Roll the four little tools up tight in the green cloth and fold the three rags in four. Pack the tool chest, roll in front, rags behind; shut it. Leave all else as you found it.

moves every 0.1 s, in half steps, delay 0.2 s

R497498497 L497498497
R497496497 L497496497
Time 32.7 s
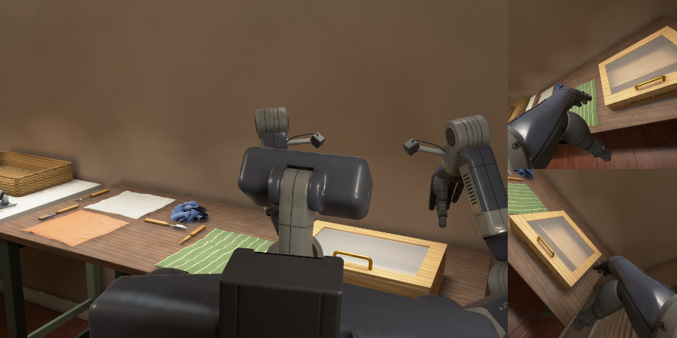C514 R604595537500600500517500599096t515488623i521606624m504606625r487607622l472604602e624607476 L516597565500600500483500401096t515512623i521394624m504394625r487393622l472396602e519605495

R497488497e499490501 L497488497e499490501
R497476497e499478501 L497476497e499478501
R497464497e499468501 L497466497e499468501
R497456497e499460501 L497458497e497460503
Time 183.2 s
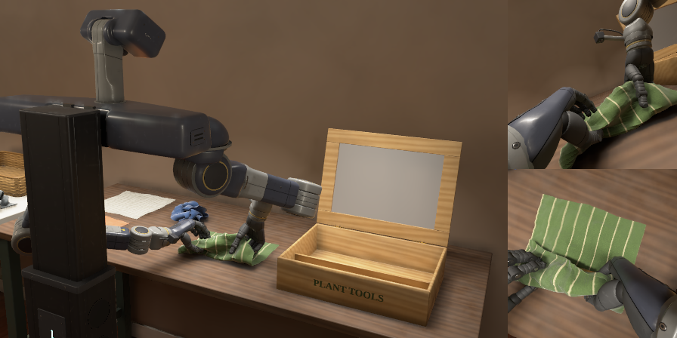C514 R484667643438569462533567567000t515535624i521548625m504550625r488562621l472549609e528598571 L458664654562569538466567434032t515477624i521431625m504430625r488433622l473431609e344637594

Lt500500501i500501500m501500500r500499500l500499500
L499500499t500501501i500498500m500499500r500496500l500496500
Lm500499500
L499502499
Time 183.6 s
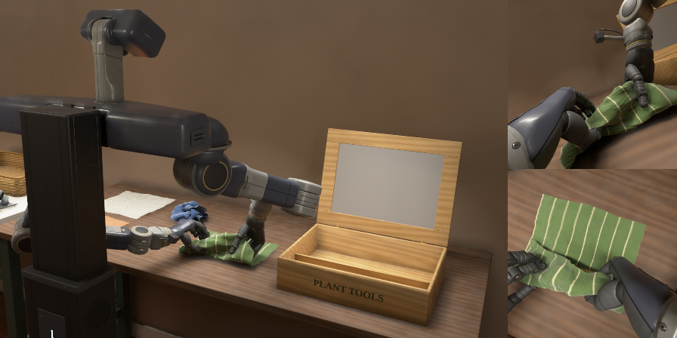C514 R484667643438569462533567567000t515535624i521548625m504550625r488562621l472549609e528598571 L458664654562569538466567434025t515473624i521434625m504432625r488435622l473433609e344637594

hold
hold
L500502500
hold
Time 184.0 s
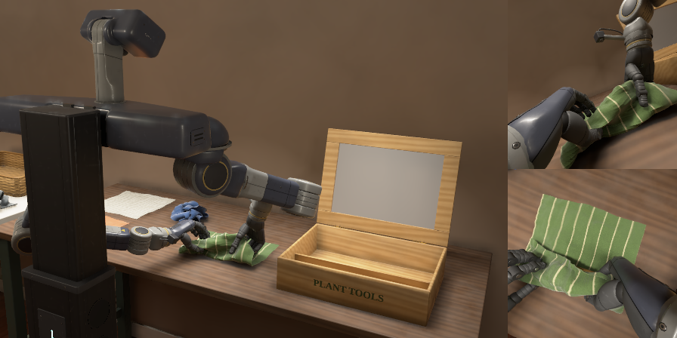C514 R484667643438569462533567567000t515535624i521548625m504550625r488562621l472549609e528598571 L458665655562569538467567434029t515476625i521431625m504431625r488431622l473429609e344637594

Lt500499499
L500502497
hold
hold
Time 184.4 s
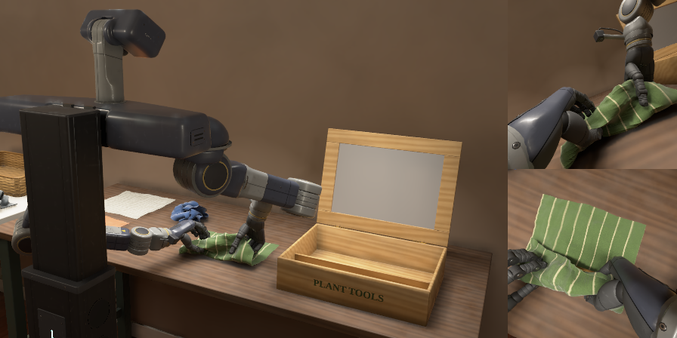C514 R484667643438569462533567567000t515535624i521548625m504550625r488562621l472549609e528598571 L458665655562569538467567434029t515476625i521431625m504431625r488431622l473429609e344637594

L499500499t499500500
L499502499
hold
Lt500500501
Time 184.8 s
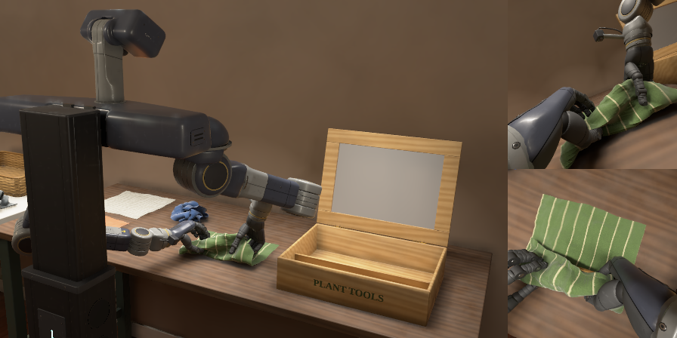C514 R484667643438569462533567567000t515535624i521548625m504550625r488562621l472549609e528598571 L459666655562569538467567434029t515475624i521431625m504431625r488431622l473429609e344637594

L499500499
L500502500
hold
hold
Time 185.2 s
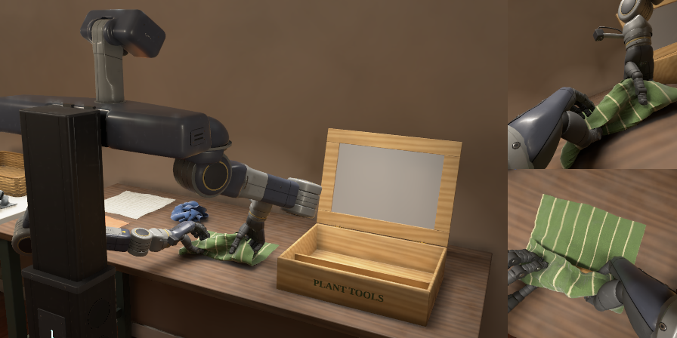C514 R484667643438569462533567567000t515535624i521548625m504550625r488562621l472549609e528598571 L458666655562569538467567434029t515475625i521431625m504431625r488431622l473429609e344637594

R499498499503500497500 L499500499497500503500t500501499i500499500m500499500r500499500l500499500
R500498497507500496500t500501499i500502500m500503500r500503501l498505501 L500500500494500503500t500503499i500498500m500498500r500498500l500498500
R500498497510500495500t500489501i501517503m499517502r500511501l497519503 L500498503490500505500t500502500i500498500e507504496
R500498497514500494500t500478500i502530501m499528501r500514501l499532501 L500500503486500506500
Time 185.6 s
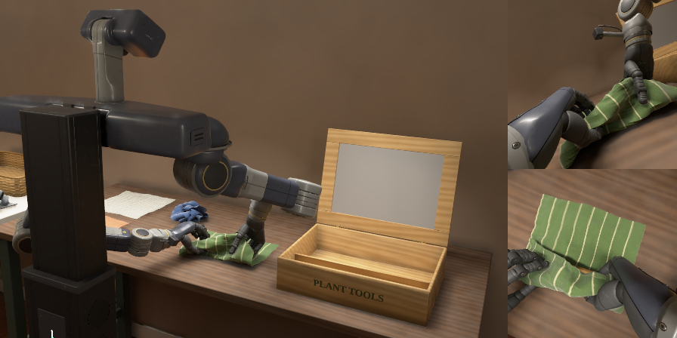C514 R484667644439570462534566567000t515535624i521548625m504550625r488562621l472549609e529598570 L459667655561570537466566433029t515475625i521431625m504431625r488431622l473429609e344637594

R498496496515500492500t500477500i500528500m500527500r500517500 L501500501485500508500
R497498497515500492500i498516498m500518498r500511499 L501500501485500508500
R499498499517500491500i498510499r500509499l502509498 L500500503485500508500
R498500496518500492500r500508499 L500500503483500509500
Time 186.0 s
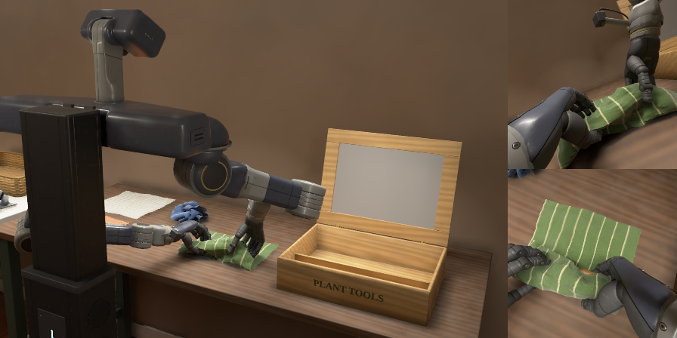C514 R484667643442576469537558573043t515517625i523574627m503576627r488576622l470577611e531598567 L459667655558575531463558427033t515478625i521429625m504429625r487429622l473427609e345637597

R498500496517500494500r500507500e511498483 L501500501483500509500
R498502496515500492500 L501500501485500508500
R498502496517500491500r499505500 L500500503485500508500
R500502497517500491500 L500502503482500508500
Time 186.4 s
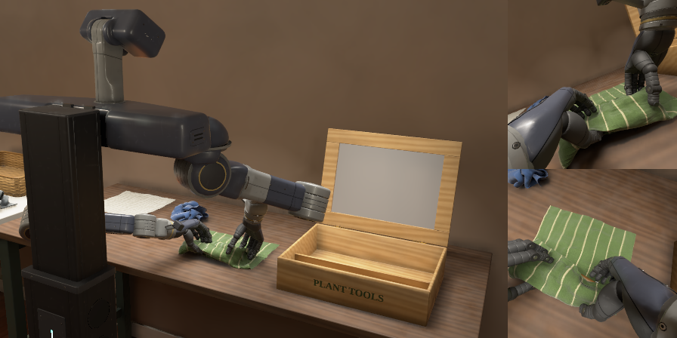C514 R484667643447582478540547579058t515511624i521583626m504584625r488582621l472586610e533597562 L459667656554582522460548422034t515478625i521429625m504429625r487429622l473427609e344632609

R500502497517500491500r499504500 L501504501482500508500
R500502497517500494500r499503501 L501504501483498509500m500502500
R497502497517500494500 L500506500483498509500
R498502496517500491500r500501501 L500508500480500509500
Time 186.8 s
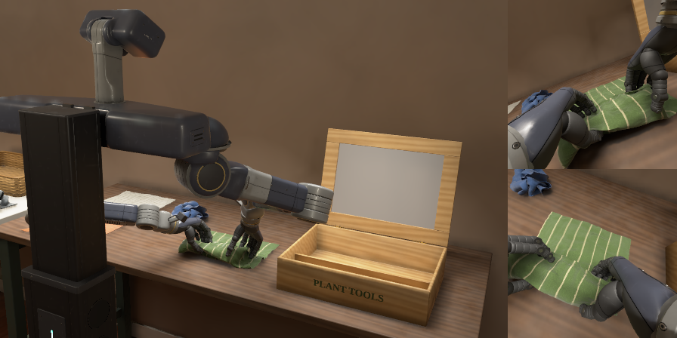C514 R484668644453588490543533584059t515510624i521583626m504584625r487586621l472586609e535598559 L459668656548587510457534416034t515478625i521429625m504428625r488428622l473427609e345626619

R497502497517500491500r500500501 L500510500480500509500m499503501
R497502497517500494500r501498500 L500512500480500509500
R497502497517500494500r501497499e499516480 L500512500480500509500m499504501
R498502496517500491500 L501504501482500508500m500502500
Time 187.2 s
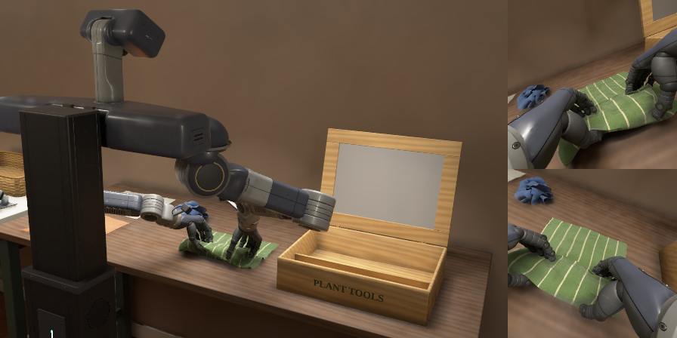C514 R484669643458591500544521587059t515510624i521583626m504584625r487588622l472586609e535601554 L459667657543590502456523413034t515478625i521429625m504427625r488428622l473427609e347620628

R498502496515500492500 L500508500483500509500m500499499
R498502496513500495500 L500508500485500508500
R499502499510500495500 L499510499487498505500
R499502499507500496500 L499510499490498502500r499499501
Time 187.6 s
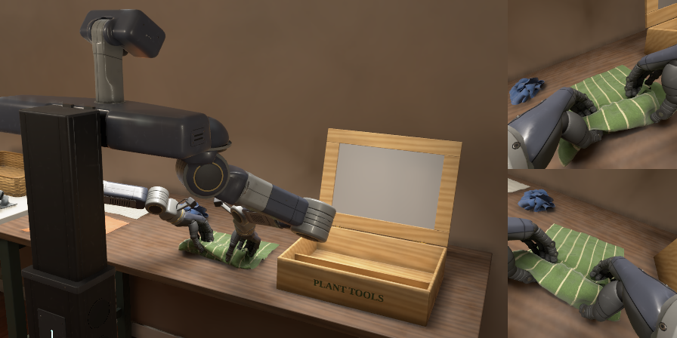C514 R484669644464593511545507589059t515510624i521583626m504584625r488584621l472586609e534606549 L460668657537592490454509411032t515477625i521429625m504431626r488429621l473427609e350613635

R499500499 L497512497493500502500
L497512497r498498502
hold
hold
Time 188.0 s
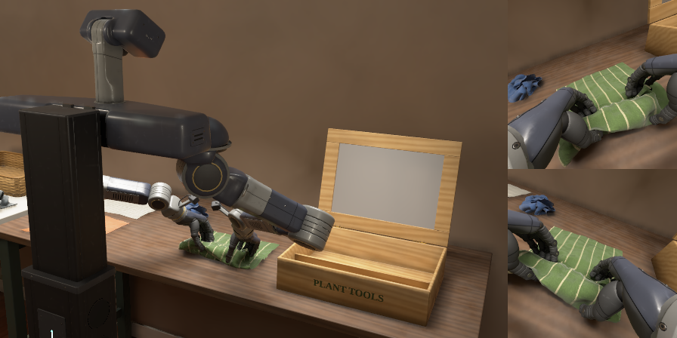C514 R484670643467593517545500589059t515510624i521583626m504584625r488584621l472586609e533609547 L460668657534593484454502411033t515477625i521429625m504429625r488430620l473427609e352611638

Lr499497503
Lr499496503
Lr499495503
Lr498494502
